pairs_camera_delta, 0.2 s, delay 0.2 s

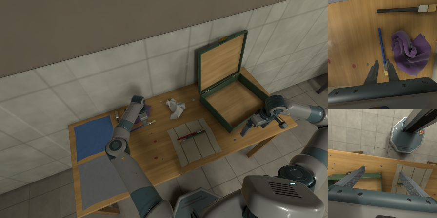R 510 120 991, 4 54 84, -93 32 -17, 128. L -142 97 1258, 5 55 84, -41 -75 51, 27. Base. Camera 1168, -4 -54 -84

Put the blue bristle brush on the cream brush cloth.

R: rotation rx=-0.1 ry=+0.0 rz=+0.0 | L: position x=-8 y=+4 z=+11 rotation rx=+0.3 ry=-0.3 rz=+0.2 | base forward=+0 left=+0 turn_left=+0.0
